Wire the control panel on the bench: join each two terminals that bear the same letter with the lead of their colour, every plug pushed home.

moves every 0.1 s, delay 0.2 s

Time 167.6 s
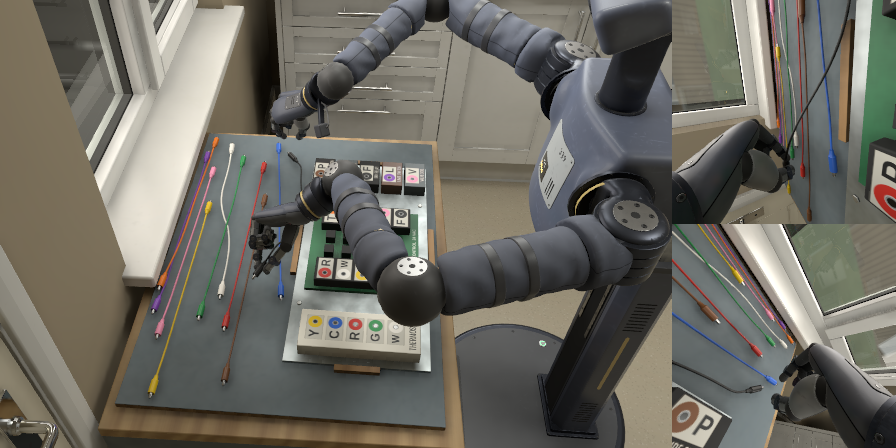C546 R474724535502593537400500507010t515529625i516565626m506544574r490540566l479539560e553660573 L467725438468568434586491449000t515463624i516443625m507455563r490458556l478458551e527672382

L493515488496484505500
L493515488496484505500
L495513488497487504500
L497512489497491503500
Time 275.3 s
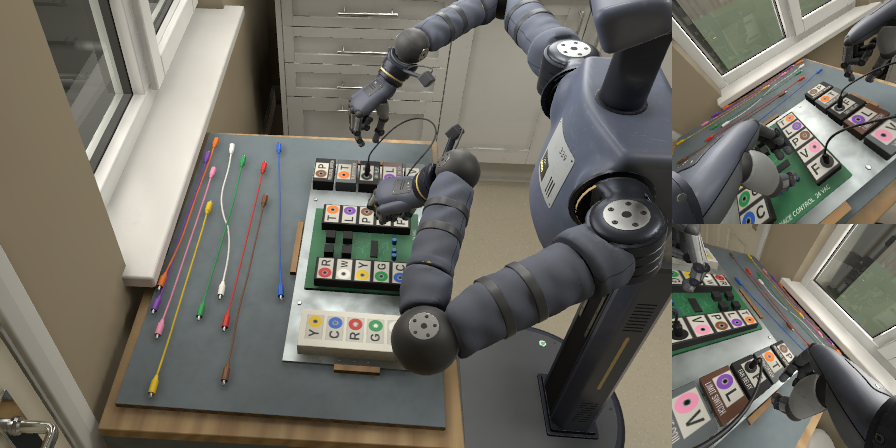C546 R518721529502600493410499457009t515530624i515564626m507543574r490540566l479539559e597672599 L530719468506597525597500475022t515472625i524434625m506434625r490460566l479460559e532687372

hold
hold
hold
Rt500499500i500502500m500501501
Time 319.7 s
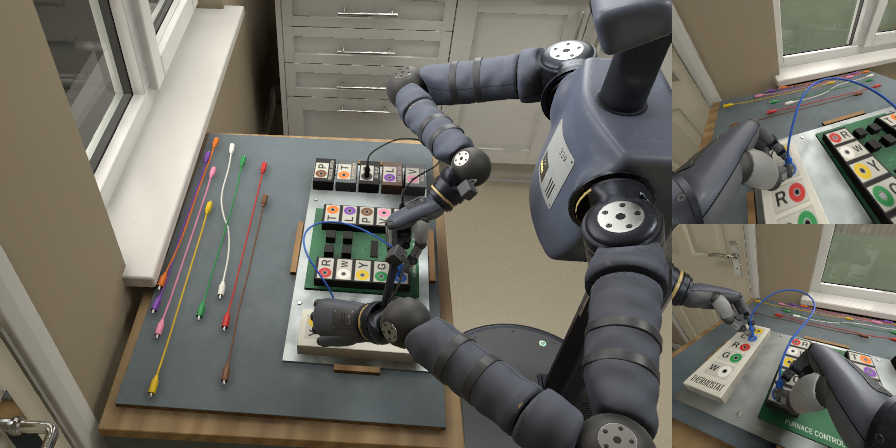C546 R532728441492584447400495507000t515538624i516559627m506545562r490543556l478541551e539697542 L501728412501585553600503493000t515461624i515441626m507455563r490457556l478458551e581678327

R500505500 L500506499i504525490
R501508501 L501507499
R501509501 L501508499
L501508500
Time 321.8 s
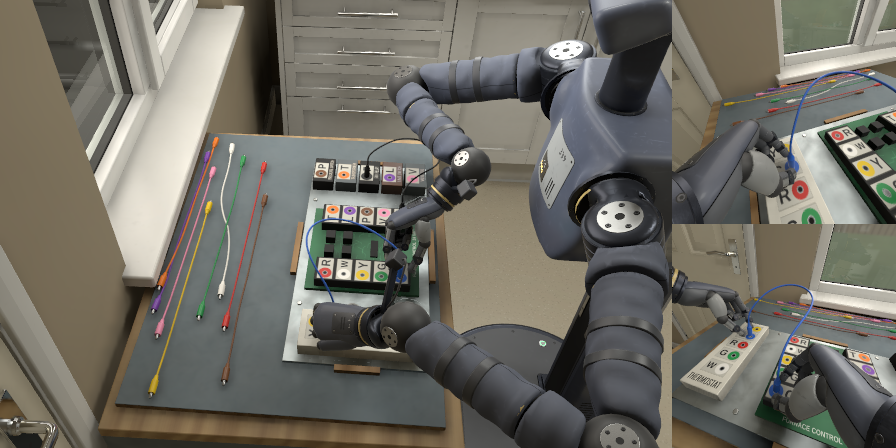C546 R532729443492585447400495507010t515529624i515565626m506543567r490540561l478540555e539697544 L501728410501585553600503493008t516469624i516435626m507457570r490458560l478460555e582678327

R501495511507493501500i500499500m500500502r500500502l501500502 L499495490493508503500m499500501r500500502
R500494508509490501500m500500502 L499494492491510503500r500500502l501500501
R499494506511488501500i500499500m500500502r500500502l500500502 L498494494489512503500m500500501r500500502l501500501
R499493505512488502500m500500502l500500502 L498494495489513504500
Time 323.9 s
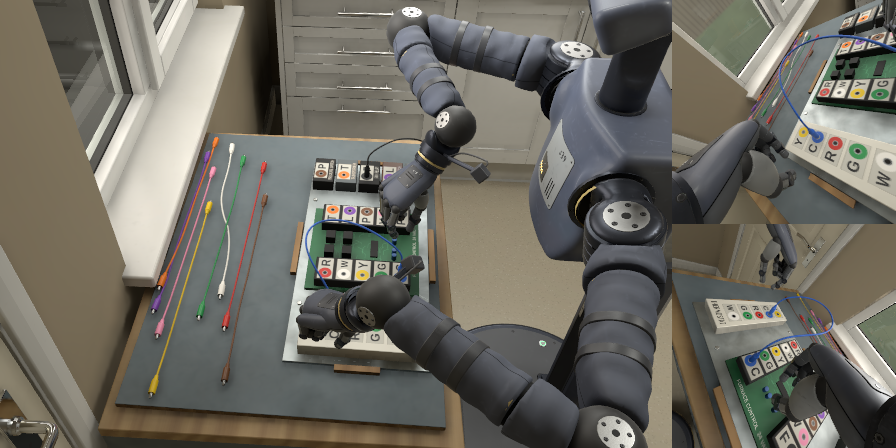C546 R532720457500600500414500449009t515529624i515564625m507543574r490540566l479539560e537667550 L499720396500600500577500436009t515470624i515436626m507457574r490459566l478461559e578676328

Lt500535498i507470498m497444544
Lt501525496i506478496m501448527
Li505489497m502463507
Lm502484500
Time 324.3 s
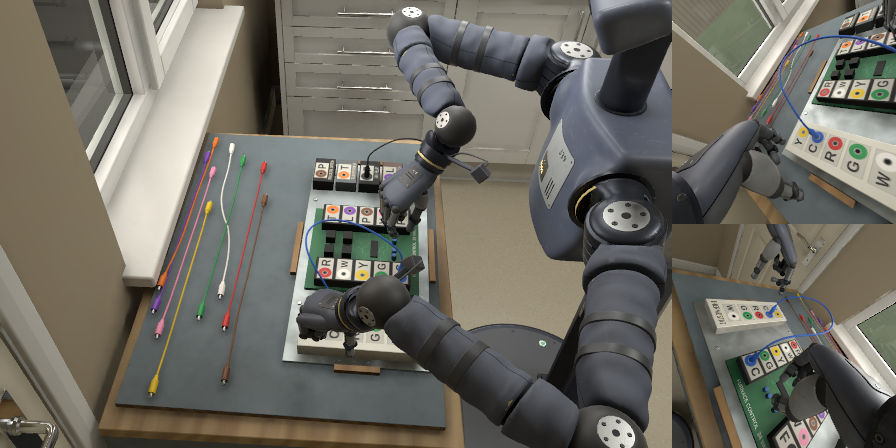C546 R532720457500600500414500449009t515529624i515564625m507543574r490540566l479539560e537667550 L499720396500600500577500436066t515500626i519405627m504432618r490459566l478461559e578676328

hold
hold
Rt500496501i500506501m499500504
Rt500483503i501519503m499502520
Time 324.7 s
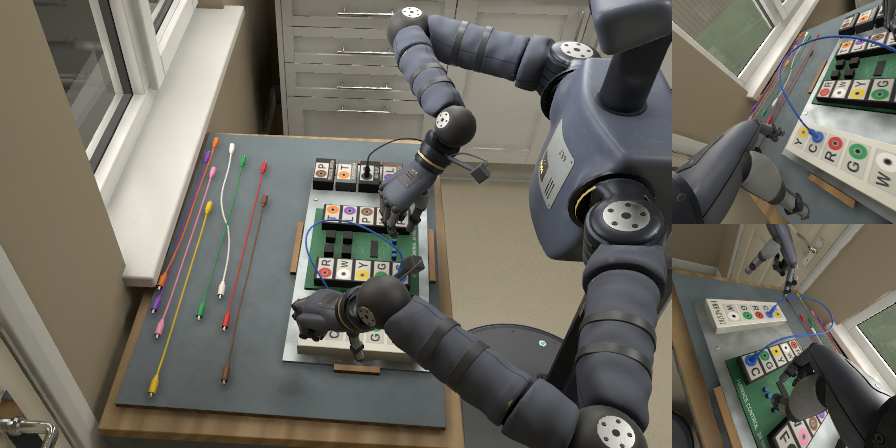C546 R532720457500600500414500449009t515529624i515564625m507543574r490540566l479539560e537667550 L499720396500600500577500436096t515512623i524394624m506394626r490459566l478461559e578676328

Rt500469501i503531501m498523542
Rt500465498i506532498m498555545
Rt500475496i506522496m501554527
Ri505511497m502539507
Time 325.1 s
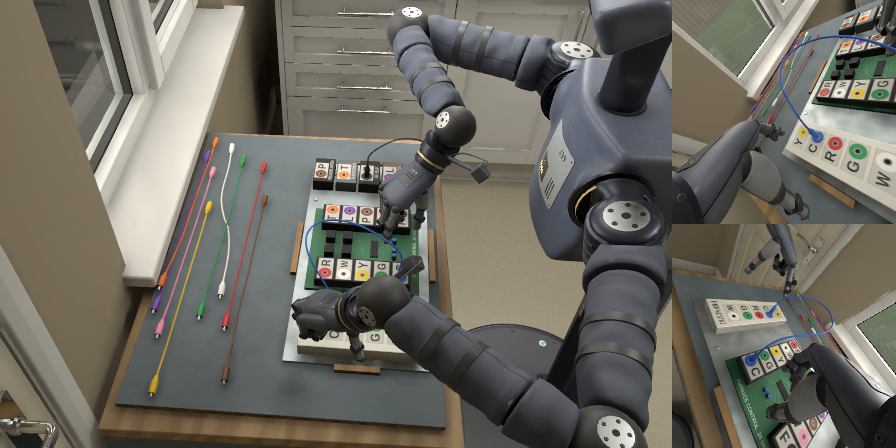C546 R532720457500600500414500449051t515506627i517590628m505554609r490540566l479539560e537667550 L499720396500600500577500436096t515512623i524394624m506394626r490459566l478461559e578676328

Rm502517500
hold
Rm500502500
hold
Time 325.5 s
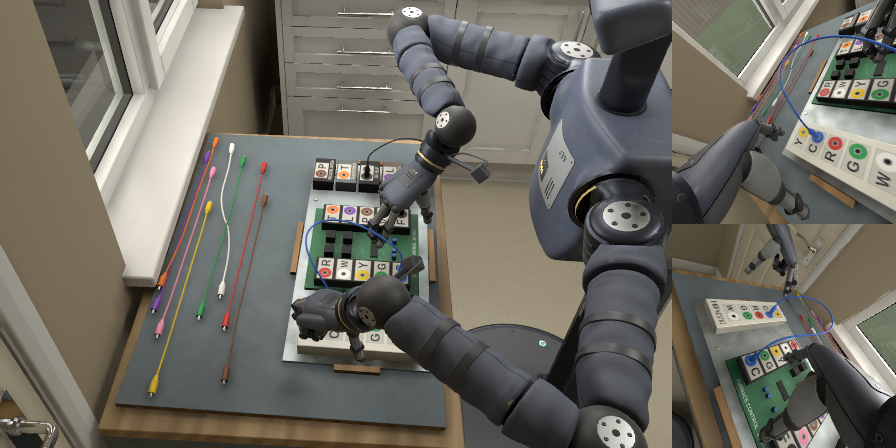C546 R532720457500600500414500449096t515488623i523604625m506605626r490540566l479539560e537667550 L499720396500600500577500436096t515512623i524394624m506394626r490459566l478461559e578676328

hold
Ri501503499
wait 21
Rt500514502i500491501m500492500 Lt500492501i500508501m501508499
Rt500517502i500487501m500488500 Lt500488501i500512501m501512499
Rt500515501i500488500m500489500 Lt499485501i500513501m500512500
Rt500510500i500490500m500489500 Lt499487500i500512500m500513500
Rt500511500i500489500m500489500 Lt500487500i500511500m500513500
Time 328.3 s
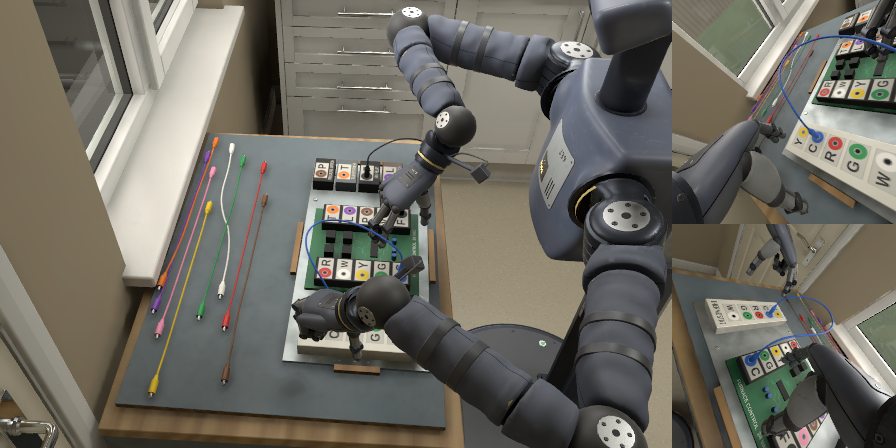C546 R532720457500600500414500449083t515499625i524596626m506599626r490540566l479539560e537667550 L499720396500600500577500436088t516505624i524402625m507401625r490459566l478461559e578676328

Rt500513500i500489500m500489500 Lt500487500i500510500m500512500
Rt500511500i500489500m500488500 Lt500488500i500511500m500512500
Rt500509500i500488500m500488500 Lt500490500i500512500m500512500
Rt500509500i500488500m500487500 Lt500491500i500512500m500512500
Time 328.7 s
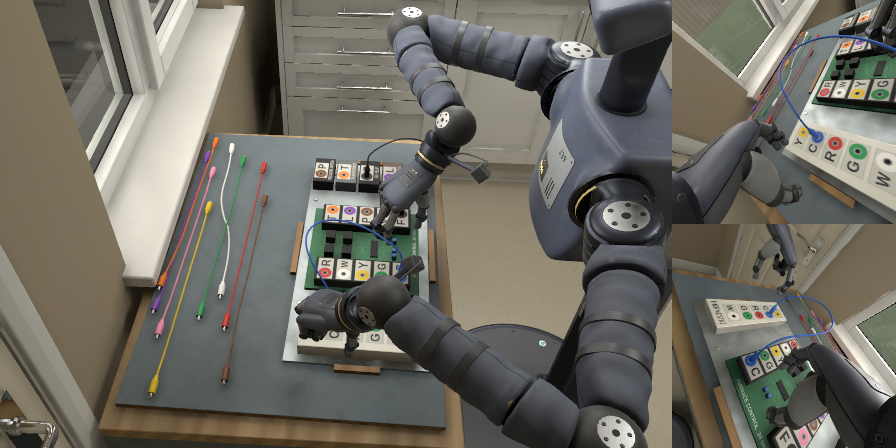C546 R532720457500600500414500449055t515514625i524582626m506585626r490540566l479539560e537667550 L499720396500600500577500436056t515488624i524417626m506417625r490459566l478461559e578676328

Rt500500499i500498499m500497499 Lt500491500i500506500m500507500
Rt501505499i500496499m500496499r500500498l500500499 Lt500497500i500506500m500505500
Rt500503500i500496500m500496500r500500499l501500500 Lt500497500m500503500
Ri500496500 Lm500501500
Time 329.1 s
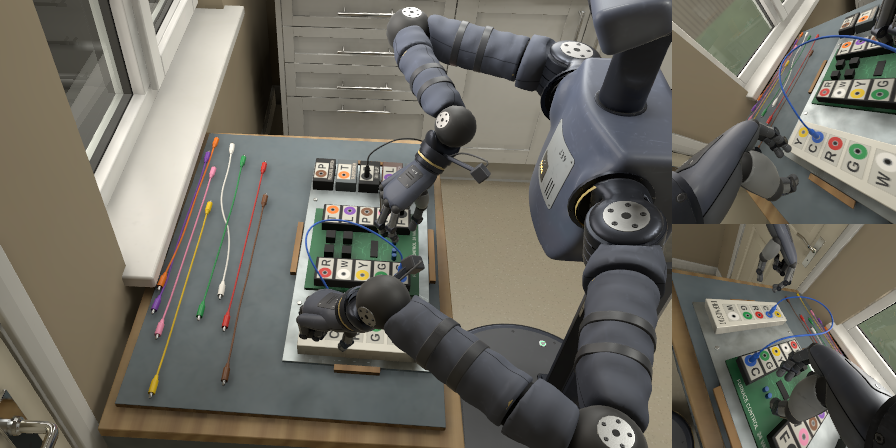C546 R532720457500600500414500449032t515524625i524569625m506571626r490540566l479539560e537667550 L499720396500600500577500436030t515476624i524431626m506431625r490459566l478461559e578676328

Rt500501500i500500501m500499500r500500501 Lt501493499i499504499m500503499r500500499l501499499
Rt500505499i500498500m500498499r499500500 Lt500498500i500502500m500501500r500501500l501500500
Rt500502500i500499500m500498500 Li500499500
R499500499t500503499i500498499m500498499 L500500501i500499500r500500501l500500501
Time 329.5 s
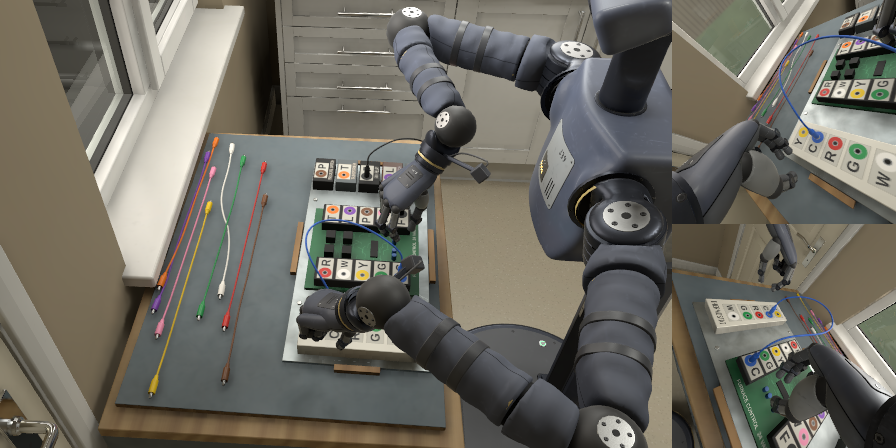C546 R532720457500600500414500449026t515526625i524566625m506567625r490540566l479539560e537667550 L499720396500600500577500436023t515472624i524435625m506434625r490459565l479461559e578676328

R499500496t500499500i500500499m500499500 L500501504i500499500
R498501492i500501500 L499501508
R496502489i500501501 L498502512
R496502487 L497502514
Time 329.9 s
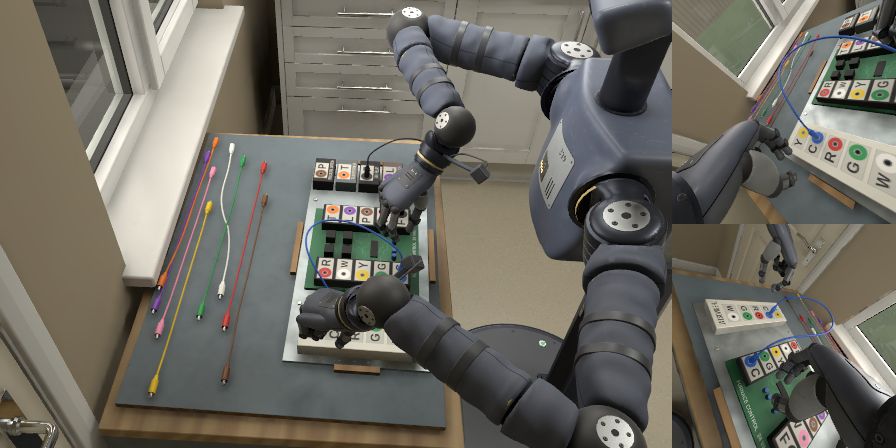C546 R532720457500600500414500449021t515529624i524565625m506565625r490540566l479539560e537667549 L499720397500600500577500436022t515472625i524435625m506435625r490460566l479461560e577676328

R496502487 L498502514
R496502486 L498502514
R497502486 L499502515e488499506
R498502487 L500502514
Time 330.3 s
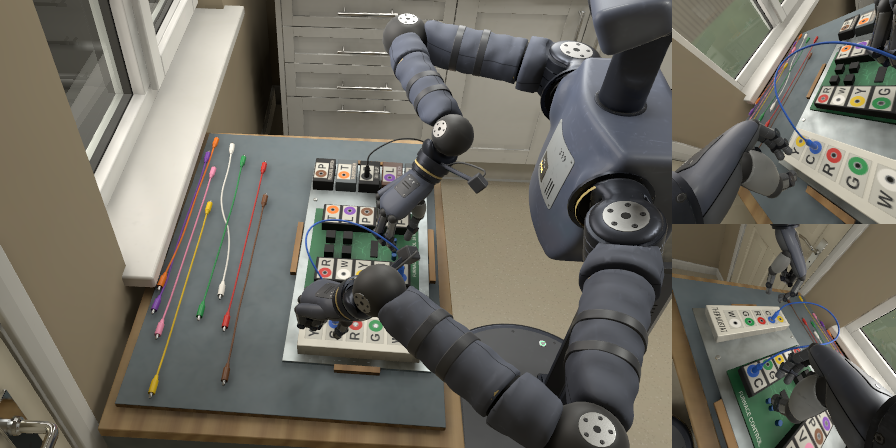C546 R530721451500600500414500449022t515528624i524566626m506565625r490540566l479539560e535668544 L498721402500600500577500436022t515472625i524435625m506435625r490460566l479461560e573677330

R500502487 L502501513500499500500
R502502487e497497484 L505502513
R504502487e496497485 L506503513e494501503
R504503489 L505504510
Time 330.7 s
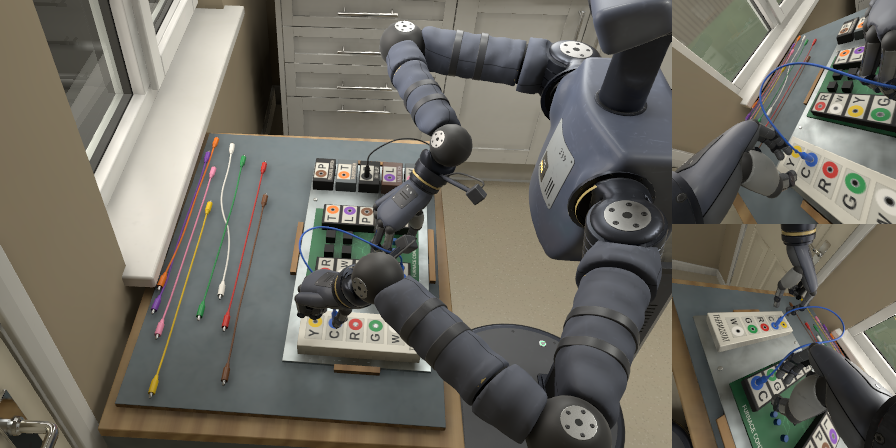C546 R530722445500600500414500449022t515528624i524566626m506565625r490540566l479539560e533669538 L498722408500600500578500437022t515472625i524435625m506435625r490460566l479461560e569677332

R503505493 L504505507
R502508497 L503507505
R500506499 L500506502
R500504499 L500504500
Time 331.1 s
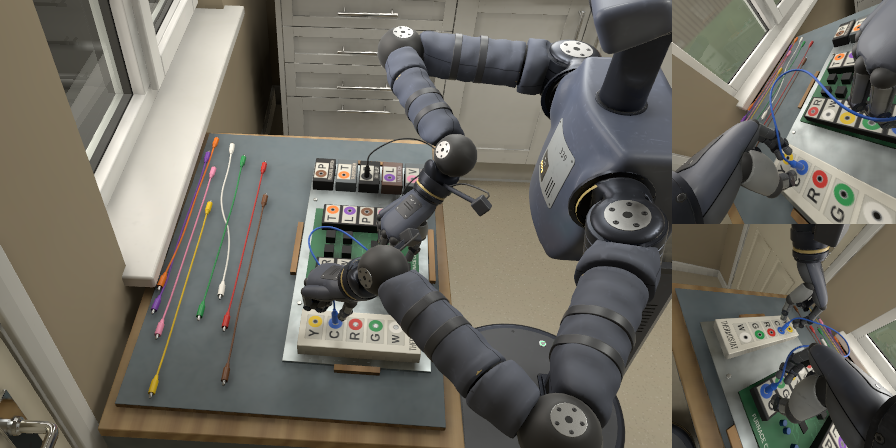C546 R531724441500600500414500449022t515528624i524566626m506565625r490540566l479539560e532669532 L500724413500600500578500437022t515472625i524435625m506435625r490460566l479461560e567678333

R500501500
L500500500
hold
hold
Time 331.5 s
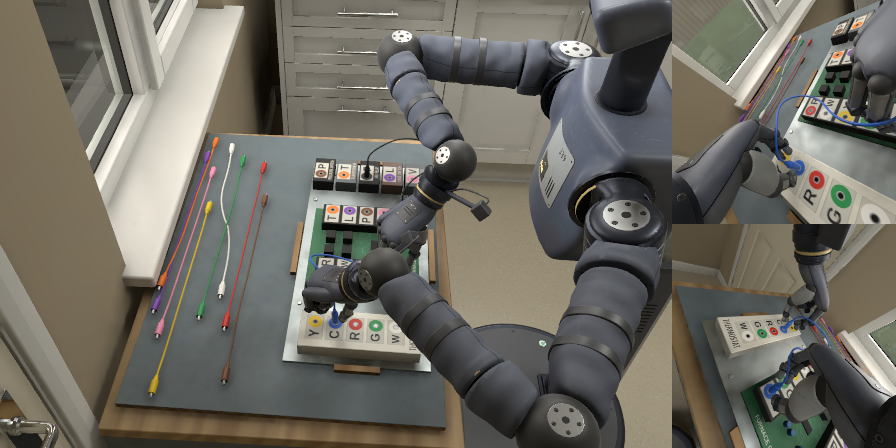C546 R531725440500600500414500449022t515528624i524566626m506565625r490540566l479539560e532670532 L500725413500600500578500437022t515472625i524435625m506435625r490460566l479461560e567678333

hold
R500500500
R499500499
R498500498 L499500501
R498500498t500504500i500494499m500496500 L498500501t500495500i500505500m500505500
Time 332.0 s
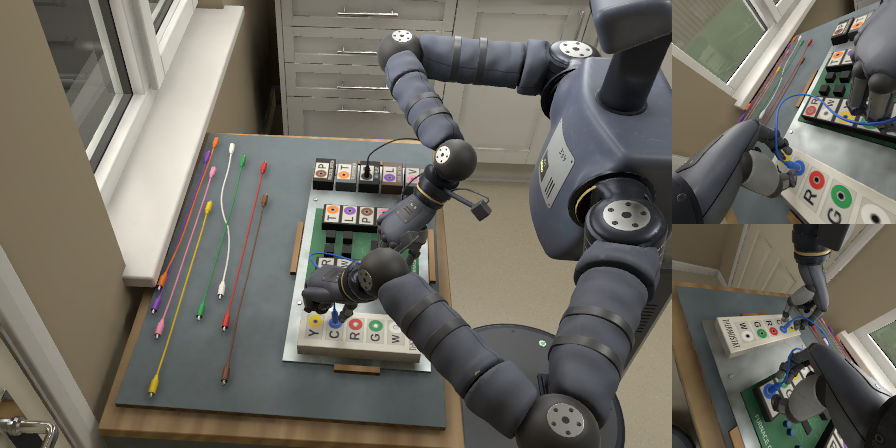C546 R531725440500600500414500449022t515528624i524566626m506565625r490540566l479539560e532670532 L500726413500600500578500437022t515472625i524435625m506435625r490460566l479461560e567678333

hold
Ri500495500m500496500 Lt500495500i500506500m500505500
Rt500503500i500496500m500496500 Lt500495500i500506500m500505500
Rt500503500i500496500m500496500 Lt500495500i500506500m500505500
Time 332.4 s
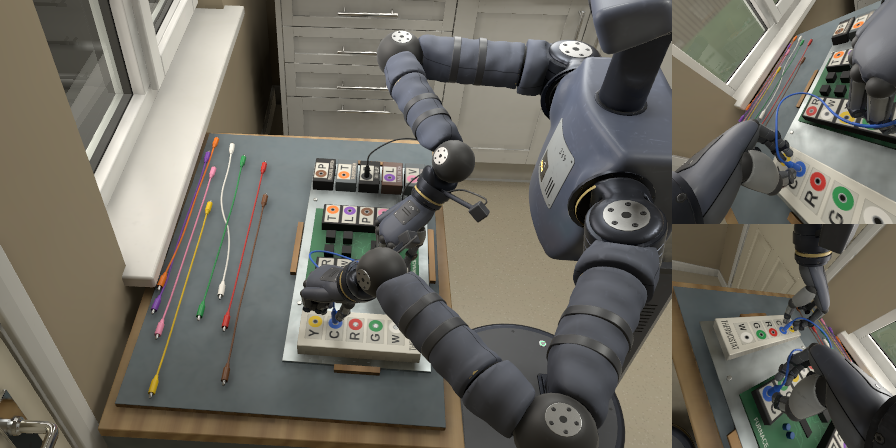C546 R530725440500600500414500449015t515532624i524560625m506562625r490540566l479539560e532670531 L500726413500600500578500437014t515468625i524439626m506439625r490460566l479461560e566678333

Rt500503500i500495500m500496500 Lt500500499i500506500m500505500
Rt500504500i500496500m500496500 Li500505500m500505500
Rt500499500i500495500m500496500 Li500501499m500505500
Rt500498500i499500500m500495500 Lm500505500
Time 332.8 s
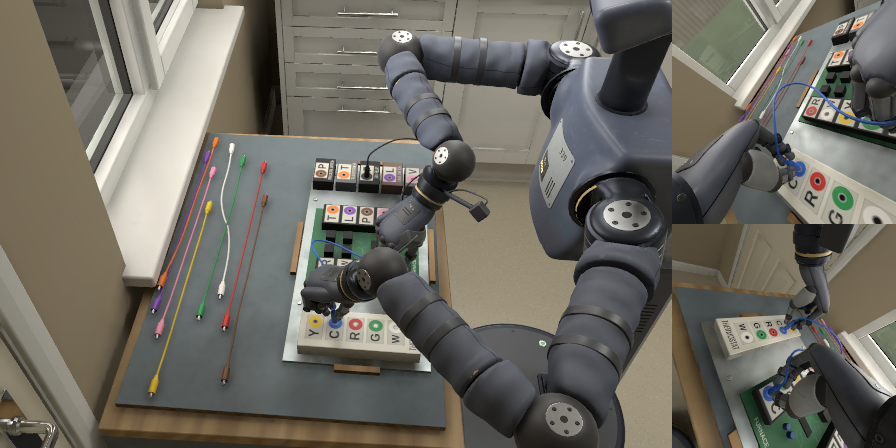C546 R530725440500600500414500449007t515534624i524556625m506557625r490540566l479539560e532670531 L500725413500600500578500437006t515466625i524445626m506445625r490460566l479461560e566678333

Ri499500500m500495500 Lm500505500
Rm500495500 L500500501t500497500i499503500m500501499
Rm500495500 Lt500493499i499506499m499502498r500500498l500500498
Rt500503499i500498499m500500499 Lt500492498m499502498r500500497
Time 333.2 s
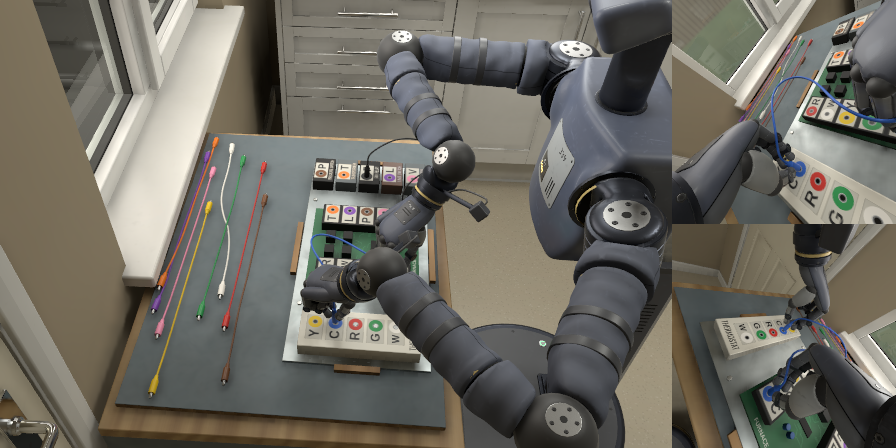C546 R530725440500600500414500449006t515532624i523555626m506551625r490540566l479539560e532670531 L500725413500600500578500437005t515467624i524445625m507450626r490460566l479461560e566678333

Rt501508498i500495498m500499498r500500499l500500499 Li499506498m500503499r500500497l501500497
Rt500506499i500496499m500500499r501500497l500500497 Lt501493498r500500497
Lr500500497l501499498
Rr500500497l501500497 Lr500500497l500500498
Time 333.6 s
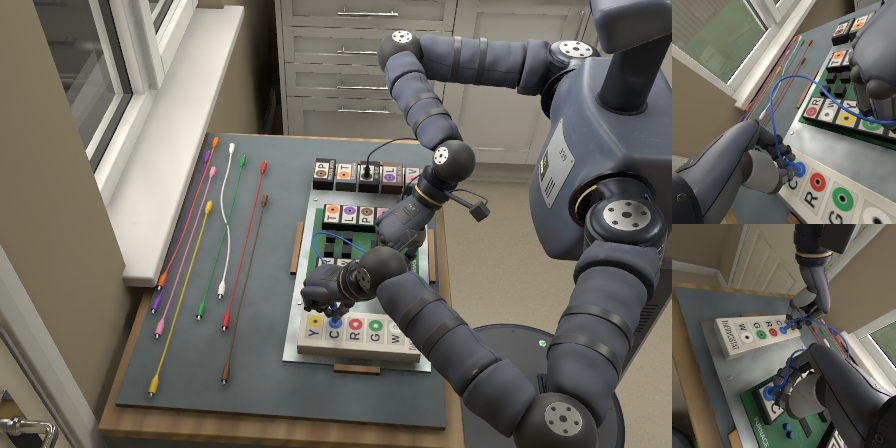C546 R530725440500600500414500449002t515535624i524554625m506548624r490540565l479539559e532670531 L500725414500600500578500437001t515465624i524447626m506452624r490460563l479461557e566678333

Rt501505499i499496499r500500497 Ll500500498
Rm500499500l500501498 Lr500499498l500499498
Rt501506499r500501498l500501498
Rt501506498i499495498
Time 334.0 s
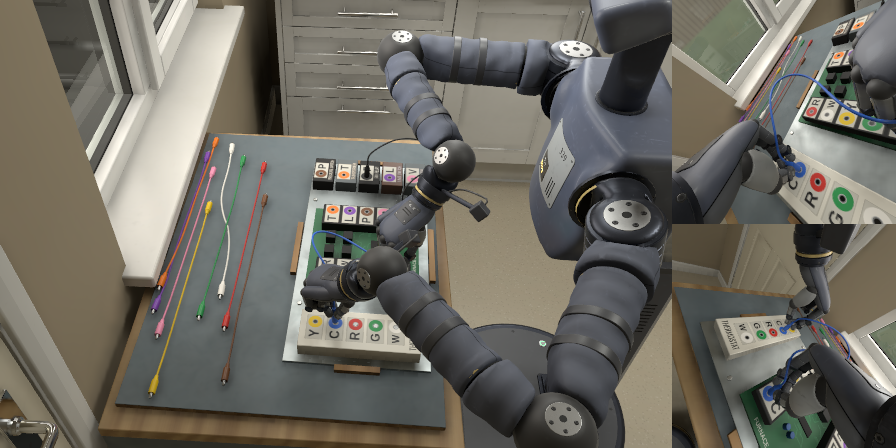C546 R530725440500600500414500449001t515535624i524554626m506548624r490540561l479539556e532670531 L500725414500600500578500437000t515465624i524447626m506452624r490460560l479460555e566678333

Rt501507498i499494498m500498499r500501498l500501498
R500501500 L501501499
R501502501r499501499 L502502499
R502503502m500499500 L502504499
R502505502501500500500r500501501l500499501 L502506499
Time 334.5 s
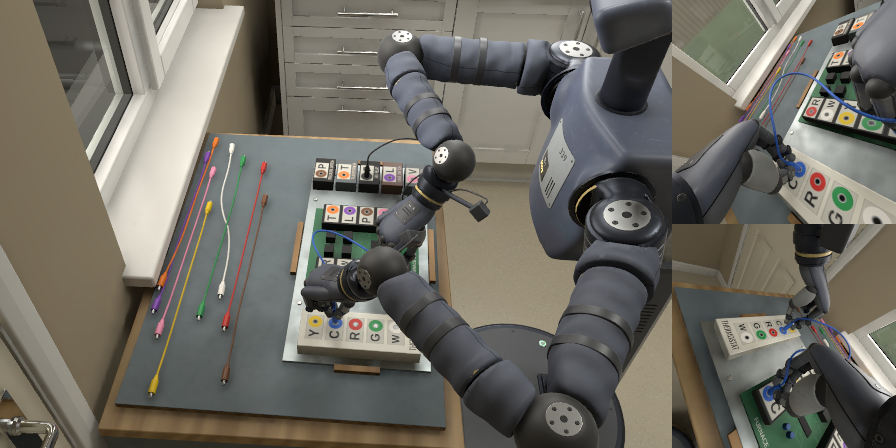C546 R530725440500600500414500449000t515536624i525553626m506547624r490541558l478541553e532670531 L500725413500600500578500437000t515465624i524447626m506452624r490459559l479459554e566678333

R501506501r500500501 L501506498
L500506498
L499506499
L499506499499500499500
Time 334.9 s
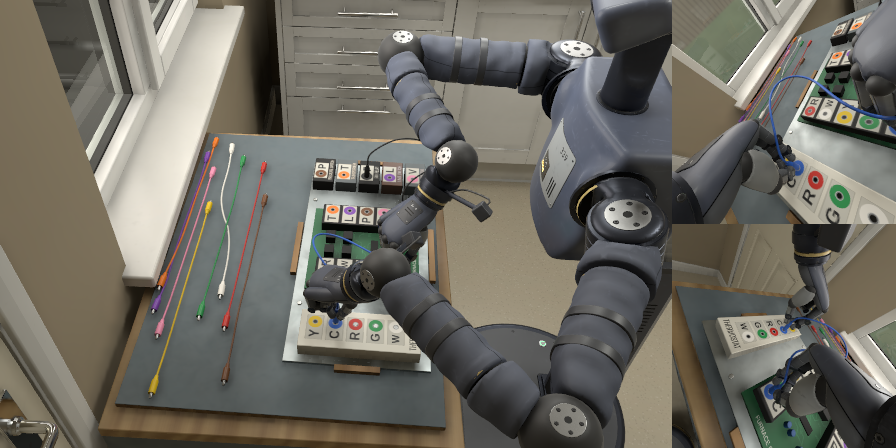C546 R531726440499600500414499449000t515536624i525553626m506546624r490542559l478540554e532670531 L501726413499600501578501437000t515465624i524447626m506454623r490459559l479459554e567678333

hold
hold
Lt501492498i498506498
R499506502 L498506499t501490498i498507498m500501500
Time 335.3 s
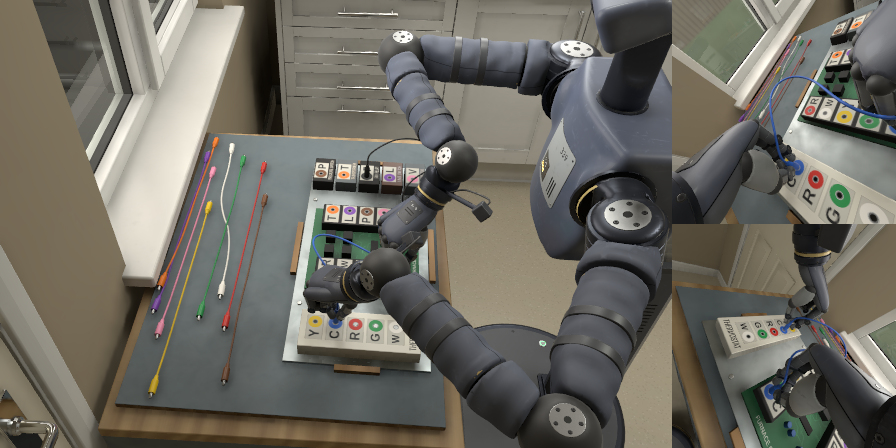C546 R531726440499600500414499449000t515536624i525553626m506546624r490541559l478540554e532670531 L501726413500600500578500437000t515465624i524447626m506454623r490459559l479459554e567678333

R499507503 L497507500t501489497r499499498l500500499
R499509504 L497509500t501488496i498508497m500502499l500499498
R499511503 L498512499t501491498i498507498m500501500
R498511502 L499513498
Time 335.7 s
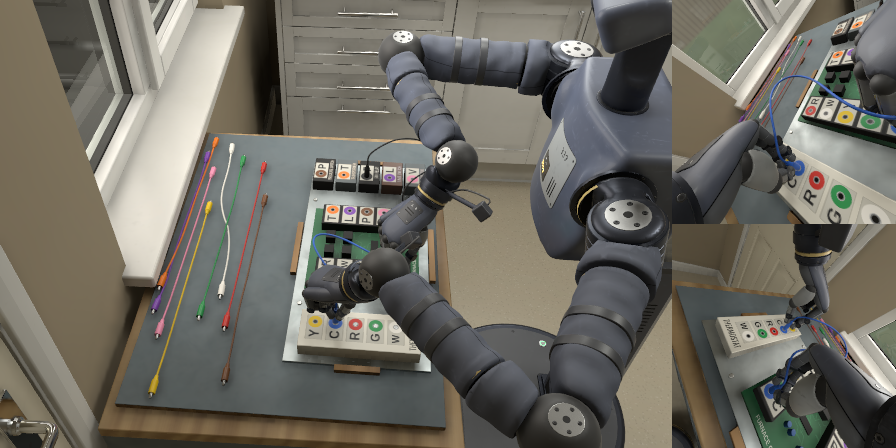C546 R531726440499600500414499449000t514536624i525553626m506546624r490541559l478540554e532671532 L500726413499600500578501437000t515465624i525447626m506454623r490458558l478459553e566678333

Rt502509498i497493498m500499500r500501499 Lt501492498r500500501l501501501
Rt502510497i497492497m500498499l501501499 Lt502490497i497510497m500501500
Rt502512497i497491497r500501498l501501498 Lt502489496i497511496m500502499r500499500
Lt502487496m499503499r500499499l500500499
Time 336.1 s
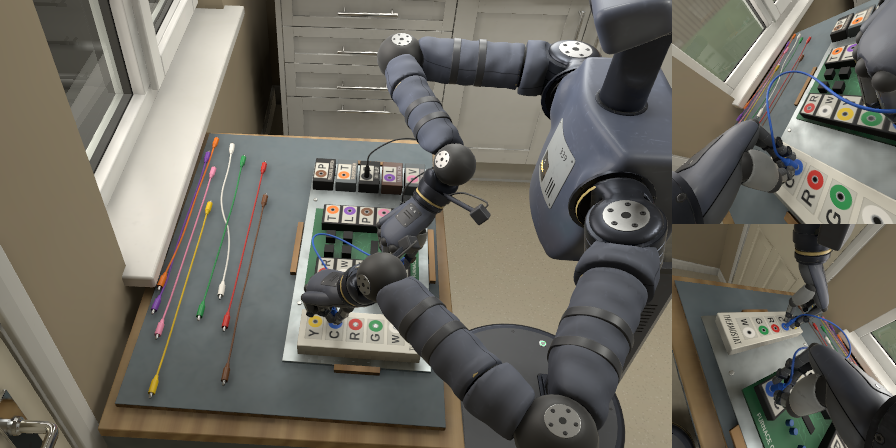C546 R531728441500600500414500449000t514536624i525555626m506546624r490542559l478540554e532672532 L500728413500600500578500437000t514464624i525446627m506455623r490458558l479459552e566679333

hold
Ri497490497m499497499r500501498l500501499
Lr500499498l500499499
Rt502511497i498491497m500498499r500500499 Lt503487497i497507498m500500499r500500499
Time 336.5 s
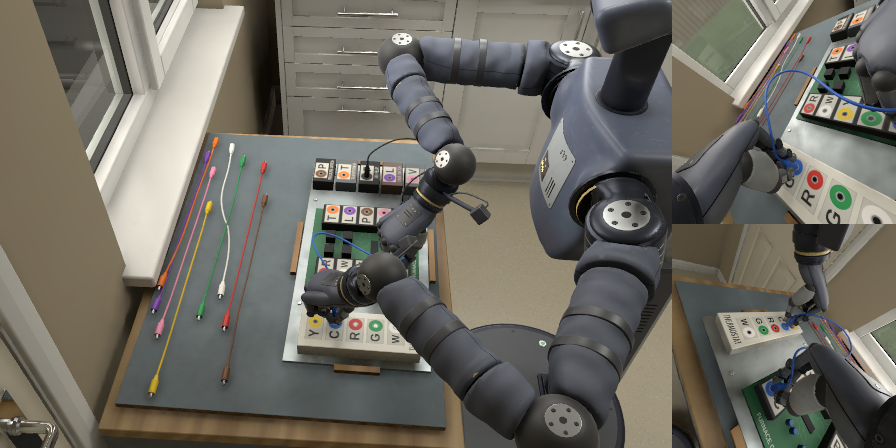C546 R531728441500600500414500449000t514536624i525555627m506546624r490543557l479541552e532672532 L500728413500600500578500437000t513465624i526449626m505456623r490457557l478459552e566679333

R499502501t502505498i499498498m501506500r500498504l501499503 L500502499t502494498i498500499m501492501r500501502l501501502
Rt502498500i499506499m501514501r500496505l501497505 L500501499t502501499i499493500m501484502r500501505l500501504
R499501501t501495500i499509500m501516502r500498508l500498504 L499501499t502504500i499491500m501483503r500502508l500502505
R499499500t501494501i499506499m500514502 L499499500i499491498m501486502l500501503
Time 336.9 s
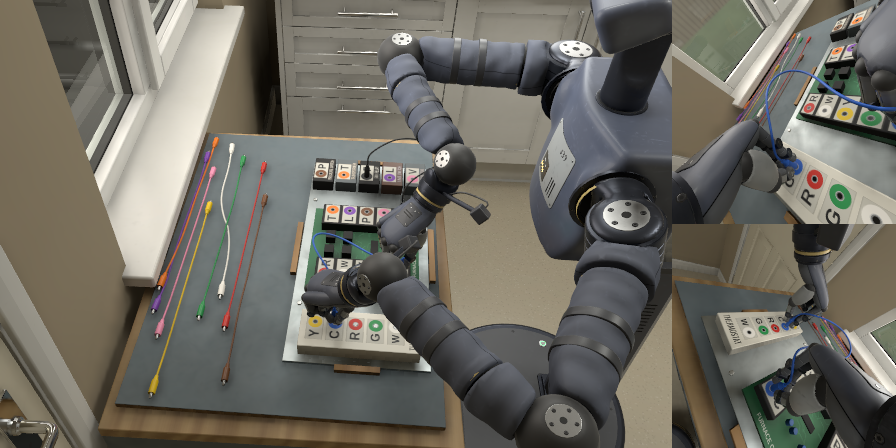C546 R531728441500600500414500449001t514537624i525556627m506548624r490542558l479541553e532672532 L500728413500600500578500437000t513465624i525447626m506453623r490458558l478459553e566679333

R500495498t500496500i499503499m500506500l500500502 L501495501i499491498m500494501r500501504
R501493497t500499500i499500499m499501500r500500502 L502492501i499497499m500499500r500500502l501500502
R501493498m500499500l500500502 L502492500
R501495498m500499500r500500501l500500502 L502494501i500502501
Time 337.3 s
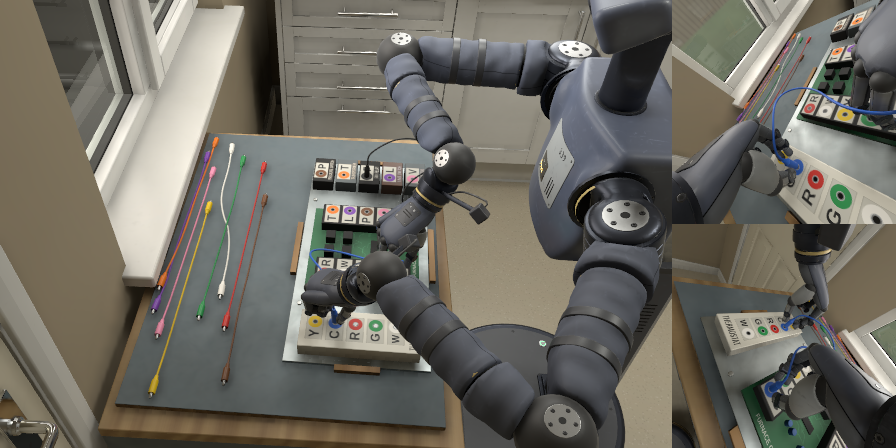C546 R531727440500600500414500449017t515531624i524563625m507564625r490540565l479539557e532671532 L500727413500600500578500437017t515469624i524436625m506436626r490460565l478461557e566679333

Ll500500502
L500500500
Ri501500500l501500501
R500500500
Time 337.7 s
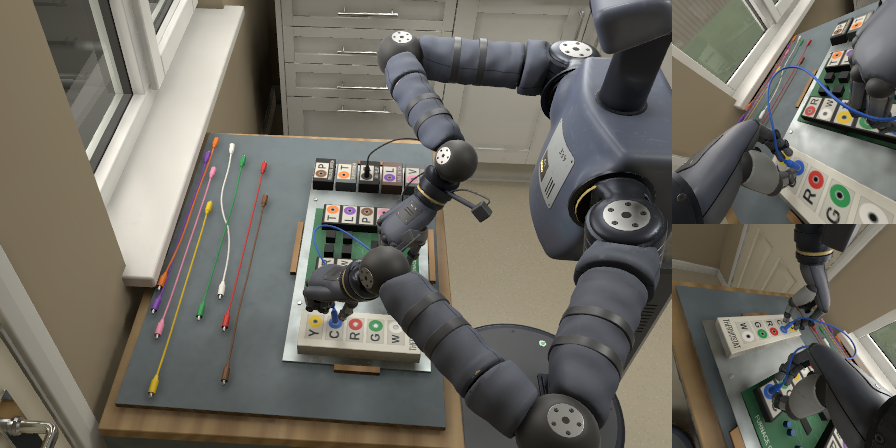C546 R531725440500600500414500449017t515531624i523563625m506563625r490540566l478539559e532670531 L501725413500600500578500437017t515469625i524437626m506437626r490460566l479461559e567678333

hold
Ri500499501
hold
L499500501
R500500498i500500499 L497500502
Rt500505500i500493499m500495500 L497500502t500495500i500506500m500506500
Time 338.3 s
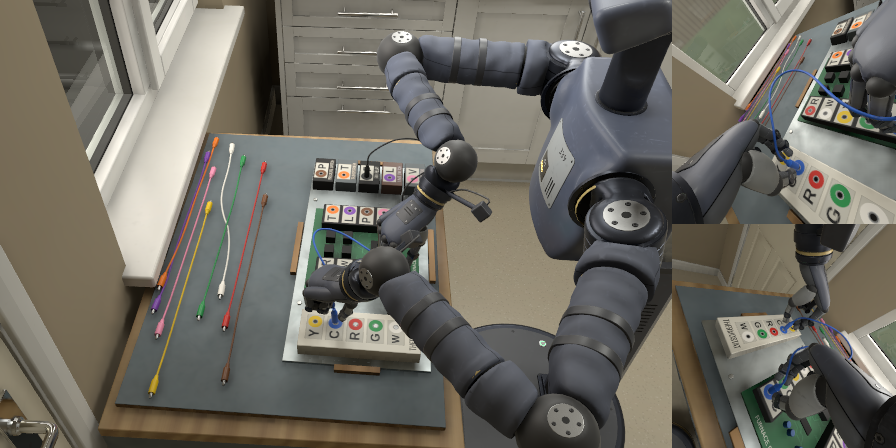C546 R531725440500600500414500449016t515531624i524562626m506563625r490540566l479539560e532670531 L500725413500600500578500437017t515469625i524438626m506437626r490460566l478461560e567678333

L498500501
Rt500505500m500495500 Lt500495500i500506500m500506500
R500500500t500500499i500495500m500495500 Lt500500499i500506500m500506500
Rt500499500i500495500m500495500 L500500501i500506500m500506500
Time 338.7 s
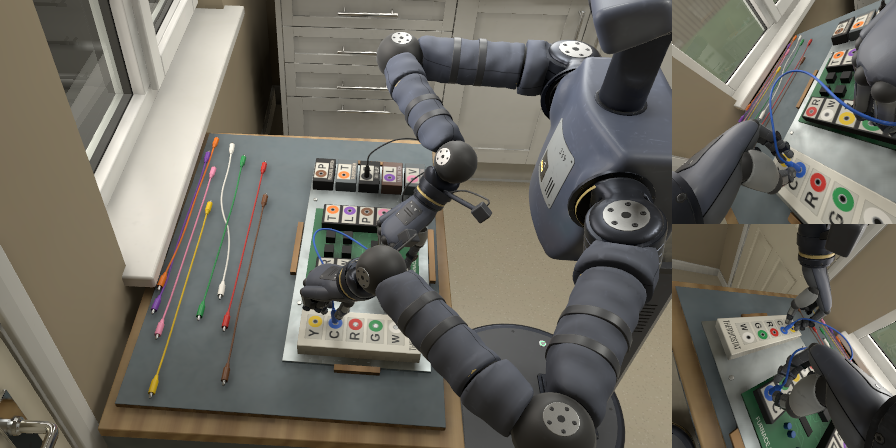C546 R531725439500600500414500449009t515534625i524557625m506559625r490540566l479539560e532670530 L499725414500600500578500437010t515466625i524442626m506442626r490460566l478461560e566679334

Ri499499500m500495500 Li500507499m500506499
R500500500i499501500m500495500 Li500502499m500506499
Rm500495500 Lt500497500i499503499m500502499
Rt501503499i500498499m500499499 Lt501492498i498504498m499502498r500500498l501500498
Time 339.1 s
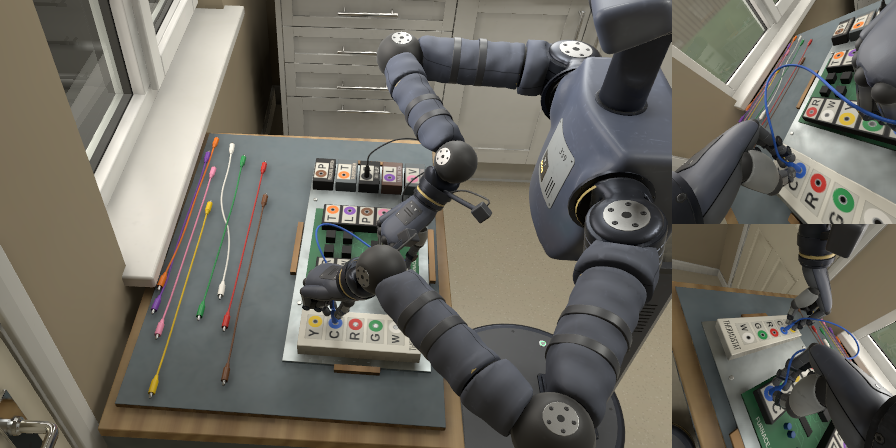C546 R531725439500600500414500449004t515534625i524553626m506553625r490540566l479539560e532670530 L499725414500600500578500437004t515467624i524448626m507449626r490460566l478461560e565679334

Rt501508498i499495499m499497498r500500499l500500499 Lt501491498i499505498r500500497
Rt501510498i499495499r500500497l500500497 Lm500502499r500500497l501500497
Lt501494499i499504499r500500497
Ri499495498m500498499r500500497l500500497 Lm500501500r500500497l500500498
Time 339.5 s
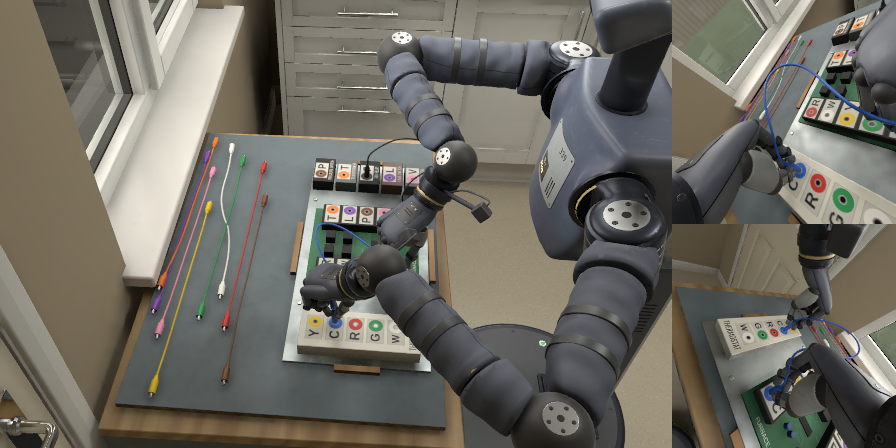C546 R531725439500600500414500449002t515535624i524553626m506550625r490540566l479539559e532670530 L499725414500600500578500437000t515466624i524449625m506451624r490460564l479461558e565679334

Rt500508498i499494498r500500497 Lt501494499i498505499r500500497l500500498
Rr500500497l500500498 Lt500493498m500502499l500500498
Rm500499500r500500497l500501498 Li499506498r500499498l500499498
Rm500498500r500501498 Lt501493498m500503499
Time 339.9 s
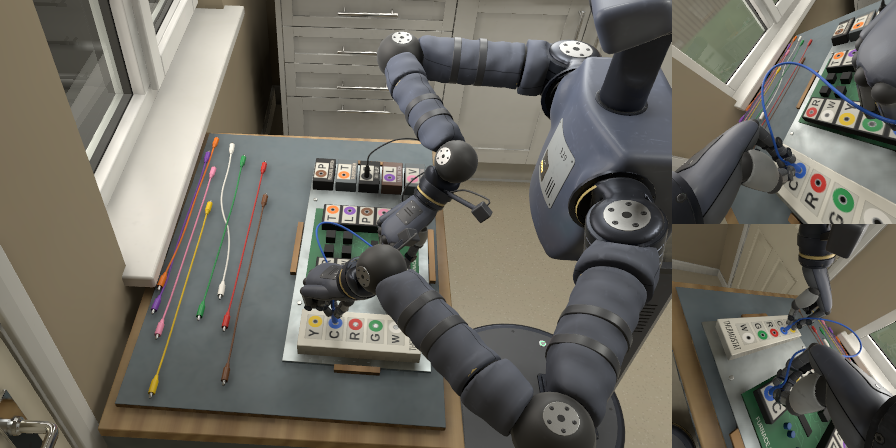C546 R531725439500600500414500449000t515537624i524553626m506548624r490540562l479540556e532670530 L499725414500600500578500437000t515465624i524450626m506452624r490460561l479460555e565679334

Ri498494498
Rr500502499 Lt501492498
Rt501508498
R500502501r500501500 L501501499l500500501
R500502503i499493498 L502502498
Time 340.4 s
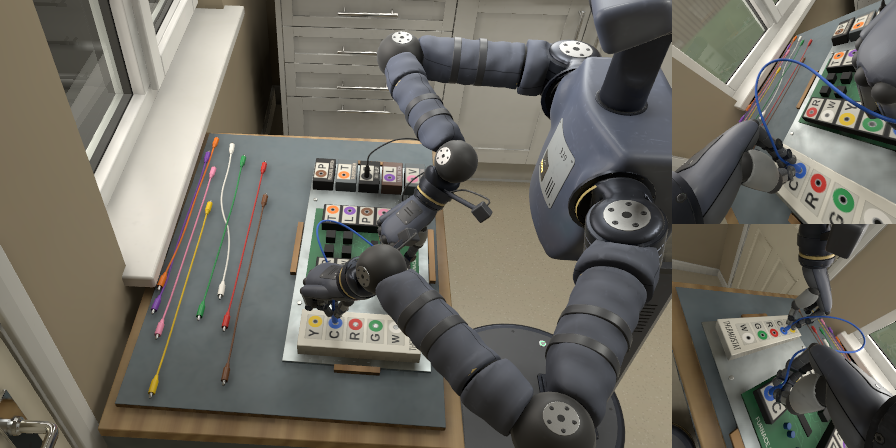C546 R531725439500600500414500449000t515537624i524553626m506546624r490541559l479541554e532670530 L499725414500600500578500437000t515465624i525451625m506453624r490459559l479459553e565679334

R500504504 L502504498
R500507503 L501507498
R500507502
L500507498
